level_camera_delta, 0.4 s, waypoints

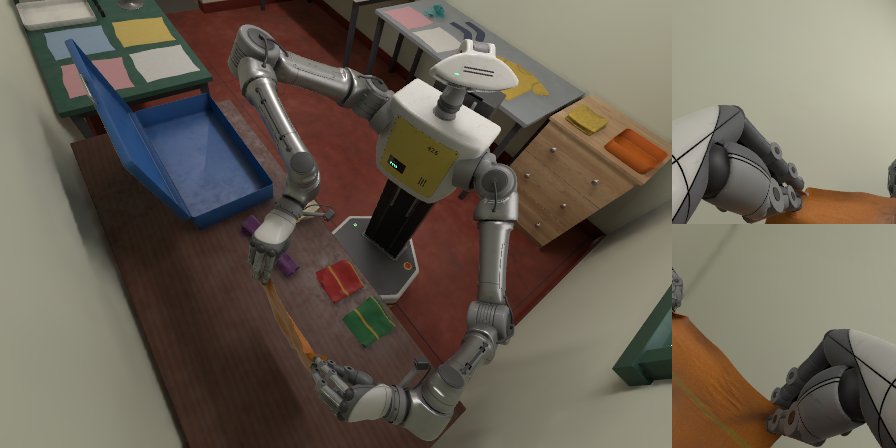R -74 651 261, -26 81 -53, -35 -59 -73, 0, tips 17 44 135, 26 55 136, 7 52 135, -11 46 60. L 58 653 80, -77 31 56, 59 67 44, 0, tips 17 -42 136, 26 -55 136, 7 -52 136, -11 -46 60. Base. Camera 1776, 12 84 53, 99 -14 0

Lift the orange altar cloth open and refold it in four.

R495514498503500499500t502517494i497490497m499494497r500499500 L495515497500499496500t502481494i497510496m499508496r500500500 B500500500
